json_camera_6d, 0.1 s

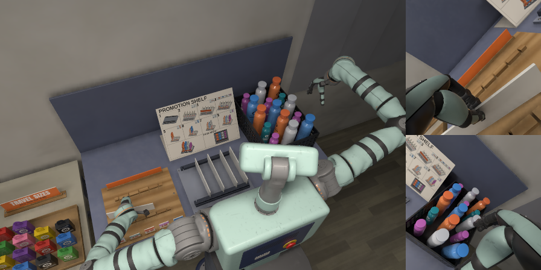R 483 -161 1277, 3 79 61, -28 -58 76, 81, tips 13 -10 103, 18 89 104, 3 90 105. L -328 333 1348, -2 57 82, 40 76 -51, 0, tips 12 -31 105, 19 -42 106, 6 -45 105. Base. Camera 1348, -1 -62 -79
{"right": {"position": [0.483, -0.161, 1.277], "rotation": [-0.960, 0.191, -0.205, -0.279, -0.581, 0.764], "gripper": 0.081, "thumb": [0.013, -0.010, 0.103], "index": [0.018, 0.089, 0.104], "middle": [0.003, 0.090, 0.105]}, "left": {"position": [-0.328, 0.333, 1.348], "rotation": [0.915, -0.320, 0.244, 0.402, 0.761, -0.510], "gripper": 0.000, "thumb": [0.012, -0.031, 0.105], "index": [0.019, -0.042, 0.106], "middle": [0.006, -0.045, 0.105]}, "base": [0.000, 0.000, 0.000]}

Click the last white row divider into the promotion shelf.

{"right": {"position": [0.484, -0.161, 1.277], "rotation": [-0.960, 0.190, -0.206, -0.279, -0.581, 0.764], "gripper": 0.081, "thumb": [0.013, -0.010, 0.103], "index": [0.018, 0.089, 0.104], "middle": [0.003, 0.090, 0.105]}, "left": {"position": [-0.328, 0.311, 1.322], "rotation": [0.916, -0.320, 0.243, 0.401, 0.761, -0.510], "gripper": 0.000, "thumb": [0.014, -0.041, 0.102], "index": [0.019, -0.040, 0.104], "middle": [0.005, -0.042, 0.104]}, "base": [0.000, 0.000, 0.000]}
